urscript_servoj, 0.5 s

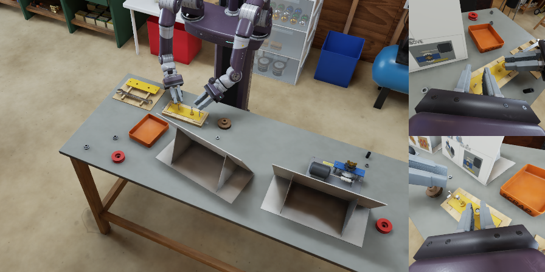R joints -3 37 48 85 -48 -49 -171, 532 -43 85, 59 59 -56, 71 -71 1, 17. L joints 0 14 79 61 -58 -39 -155, 545 74 114, 63 -53 -57, -64 -77 0, 28. Torso joints 790. Base. Camera 1763 643 1452, -60 -26 -76, -41 91 1
servoj([-0.0440, 0.6388, 0.8415, 1.4772, -0.8391, -0.8493, -2.9869]) # right
rq_move(208) # right
servoj([0.0084, 0.2517, 1.3834, 1.0712, -1.0123, -0.6806, -2.6979]) # left
rq_move(178) # left
set_torso([0.790])
set_base([0.000, 0.000, 0.0000])

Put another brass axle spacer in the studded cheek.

servoj([-0.0446, 0.6777, 0.8485, 1.4455, -0.8288, -0.8582, -3.0009]) # right
rq_move(254) # right
set_base([0.000, 0.000, -0.0002])
